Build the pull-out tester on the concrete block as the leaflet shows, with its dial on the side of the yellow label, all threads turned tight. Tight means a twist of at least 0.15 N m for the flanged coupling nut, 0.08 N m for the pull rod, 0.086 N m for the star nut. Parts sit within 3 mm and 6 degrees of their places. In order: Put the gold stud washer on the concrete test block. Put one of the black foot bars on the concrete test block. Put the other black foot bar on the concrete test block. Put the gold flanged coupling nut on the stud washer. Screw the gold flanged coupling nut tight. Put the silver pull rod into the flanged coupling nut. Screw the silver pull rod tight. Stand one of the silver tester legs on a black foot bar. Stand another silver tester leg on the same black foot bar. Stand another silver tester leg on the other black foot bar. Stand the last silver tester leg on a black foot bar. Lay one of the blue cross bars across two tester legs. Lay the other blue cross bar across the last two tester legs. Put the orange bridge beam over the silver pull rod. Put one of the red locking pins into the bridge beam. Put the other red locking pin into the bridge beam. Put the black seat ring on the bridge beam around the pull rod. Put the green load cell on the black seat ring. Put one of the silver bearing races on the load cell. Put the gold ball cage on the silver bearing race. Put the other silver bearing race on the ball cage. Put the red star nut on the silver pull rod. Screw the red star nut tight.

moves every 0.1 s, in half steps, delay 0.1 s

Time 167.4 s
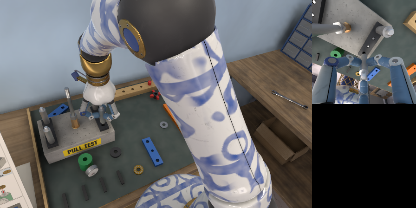C546 R472633358500600500587500549013t500485631i513507632m488507632e506523302

R500512500
R500512500
R500510500
R500510500
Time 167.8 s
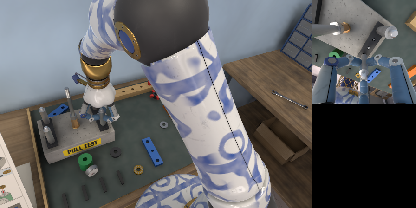C546 R472636359500600500587500549013t500485631i513507632m488507632e505524303

R500510500
R500510500
R500510500
R500510500
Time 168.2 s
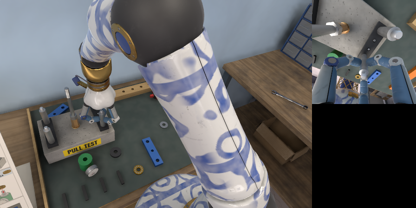C546 R472638359500600500587500549013t500485631i513507632m488507631e504525303

R500500500
R500498500
hold
hold
hold
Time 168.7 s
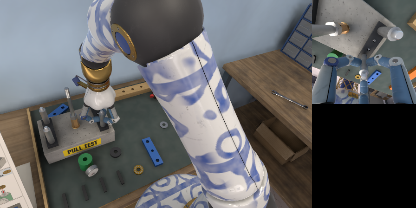C546 R472638359500600500587500549014t500485632i513507632m487507632e504525303

hold
Rt500504498i493496496m507496496
R500498500t500502499i497498498m503498498
Rt500499500i501500500m499500500
R500496500i501501500m499501500
Rt500498500i501501500m499501500
R500496500t500498500i502501500m498501500
R500494500t500495500i504502500m496502500
R500488500t500490501i509505500m491505500
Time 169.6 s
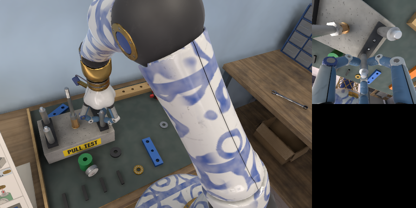C546 R472637359500600500587500549019t500482632i515508632m485508632e505525303

R500470500t500486502i512507501m488507501
R504448497t500490501i510506501m490506501
R522430494
R547426490t500498500
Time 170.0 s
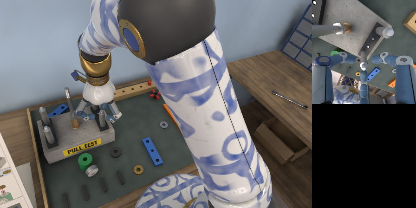C546 R473629358499600500587501549045t500469633i527515633m474515633e510520300

R574448482
R595478477499502497500
R603506475
R601528474499502497500
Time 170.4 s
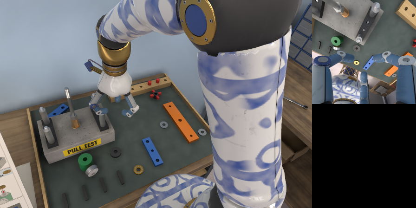C546 R489621354500600500588500548048t500467633i528516633m472516633e525513295

R596550476
R585566479
R570582482498502499500
R554590485500502500500
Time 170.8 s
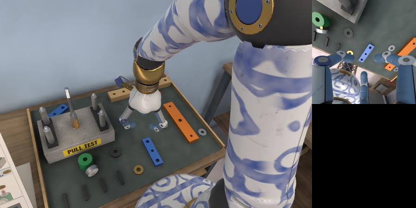C546 R509632350500600500588500548049t500467633i528516633m472516633e528513297

R540586490
R527576492
R516558495
R508540498
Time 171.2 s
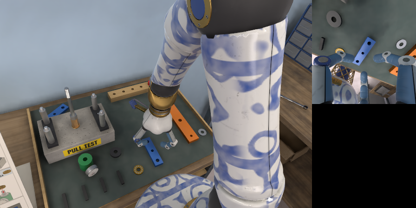C546 R516648348500600500588500547049t500467633i528516633m472516633e522517305

R503520499
hold
hold
hold
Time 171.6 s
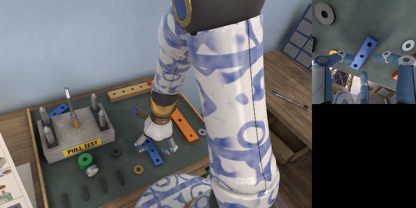C546 R517654348500600500588500547049t500467633i528516633m472516633e520519310

R501518498
R501534498500502500500
R503538499
R501534498
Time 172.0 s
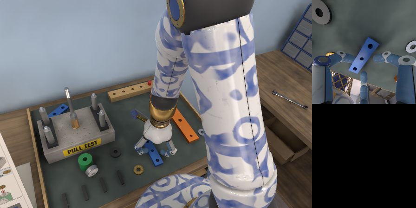C546 R517660348501600500589500546049t500467633i528516633m472516633e518522315

R500526500
R499518502
hold
R501502498
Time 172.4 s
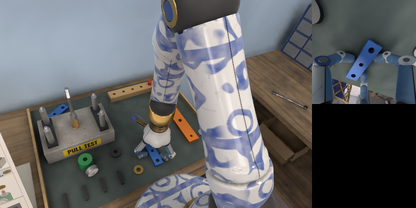C546 R517663348500600500589500546048t500467633i528516633m472516633e518525319

hold
hold
Rt500506500i495497500m505497500
Rt500511500i490494500m509495500
Rt500502498i496498498m503498498
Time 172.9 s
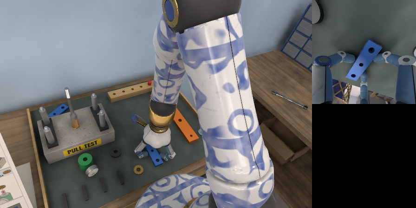C546 R517663348500600500589500546041t500472633i525515633m475515633e518525319

Rt500503496i493496495m506496495
R500500500t500507495i489493492m510493492
R500498500t500509496i490493494
R500500500t500513495i491492496m509492496
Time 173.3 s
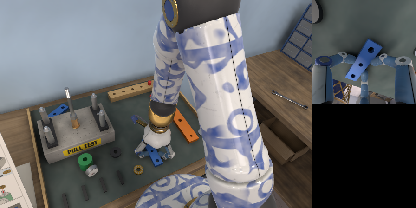C546 R517664348500600500589500546032t500471632i517513629m482513629e518525319

Rt500514494i494491497m506492497
R500502500i496491498m504491498
Rt500513494i497490497
R500502500
Ri498489497m503490497
hold
Rm502489497
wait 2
R500498500t500514493i500489497m501489497
R500488500
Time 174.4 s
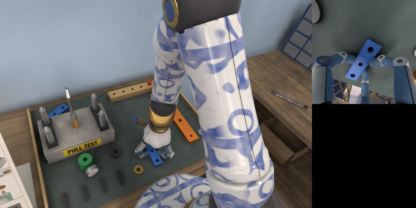C546 R517664348500600500589500546030t500471633i516513630m484513630e518525319

R498466499i500488497m500489497
R498442499
R496414500t500514492i501488497m499488497
R492398502
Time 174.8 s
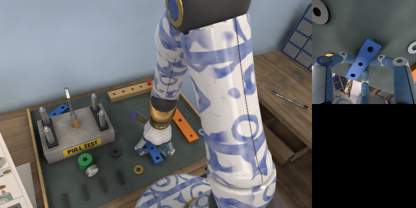C546 R517655347500600500589500546030t500471633i516512630m484512630e521518308

R485392503
R478392502
R469394501
R462398502
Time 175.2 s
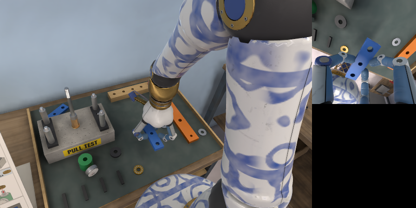C546 R513632347499600500589500546030t500471633i516512631m484512630e535510293

R452402503
R443404503
R435410502500498500500
R426418502
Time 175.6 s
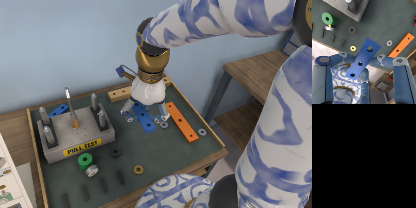C546 R503611348500600500589500546030t500471633i516512631m484512630e542509288

R416430503
R409440502
R402452503
R400462503t500516491i501489497m499489497
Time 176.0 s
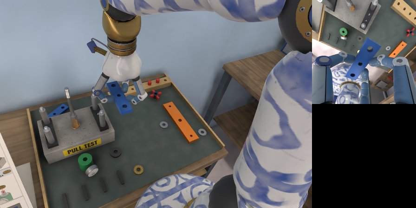C546 R487598348500600500588500547030t500471633i516512631m484512630e537510289

R393478502499498502500
R392492501
R393510502
R396524501
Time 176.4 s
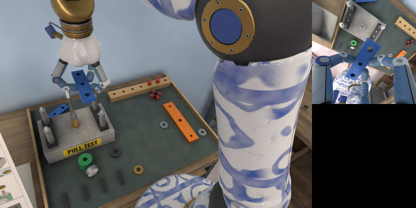C546 R462593348500600500588500548030t500471633i516512631m484512631e516516293

R403542501501498503500
R412558501
R427576503
R443584503
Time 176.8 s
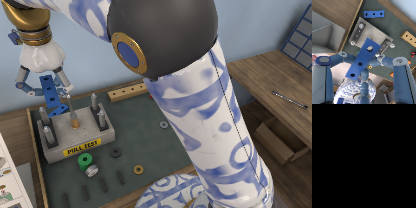C546 R442604348500600500587500549030t500471633i516512631m484512631e500526296

R462582502
R480572503
R492554502
R499536502
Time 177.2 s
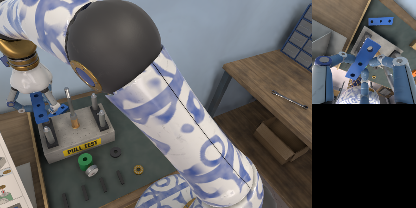C546 R434620348500600500587500549030t500471633i516512631m484512631e493533299

R502516501
R502504501500500500500
hold
hold
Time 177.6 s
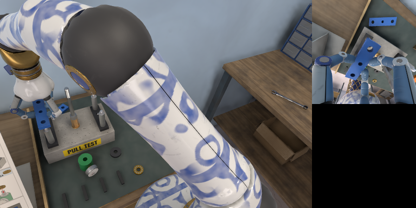C546 R434624349500600500587500549030t500471633i516512631m484512631e492534299

hold
R501502498
R500506500502500497500
R502508501
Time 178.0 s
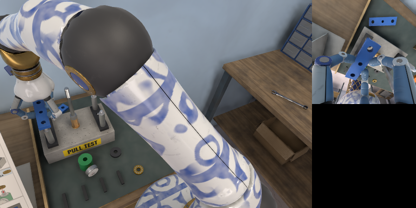C546 R434625349501600500587499549030t500471633i516512631m484512631e492534299

R502510501501502498500
R502510501
R500510500
R501508498
